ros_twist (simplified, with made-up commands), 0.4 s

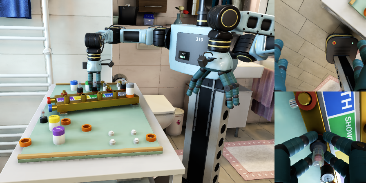R 474 -290 85, 0 0 -100, 58 82 0, 6, tips 20 -11 128, 19 12 130, -19 10 128, -19 -8 128. L 473 311 206, 0 0 -100, 0 -100 0, 112, tips 19 66 131, 19 -66 131, -19 -66 131, -19 66 131. Base. Camera 1105 635 432, -67 -67 -31, -72 70 4

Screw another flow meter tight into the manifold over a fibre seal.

right_twist: {linear: {x: -0.001, y: -0.002, z: -0.001}, angular: {x: -0.01, y: 0.00, z: 1.14}}
right_gripper: {position: 0.035}
right_thumb: {thumb_x: -0.002, thumb_y: -0.004, thumb_z: 0.000}
right_index: {index_x: 0.000, index_y: 0.000, index_z: 0.000}
right_middle: {middle_x: 0.000, middle_y: 0.000, middle_z: 0.000}
right_ring: {ring_x: 0.000, ring_y: -0.001, ring_z: -0.001}
left_twist: {linear: {x: -0.002, y: -0.001, z: 0.001}, angular: {x: 0.00, y: 0.00, z: 0.00}}
left_gripper: {position: 0.112}
left_thumb: {thumb_x: 0.000, thumb_y: 0.000, thumb_z: 0.000}
left_index: {index_x: 0.000, index_y: 0.000, index_z: 0.000}
left_middle: {middle_x: 0.000, middle_y: 0.000, middle_z: 0.000}
left_ring: {ring_x: 0.000, ring_y: 0.000, ring_z: 0.000}
cmd_vel: {linear: {x: 0.000, y: 0.000}, angular: {z: 0.000}}
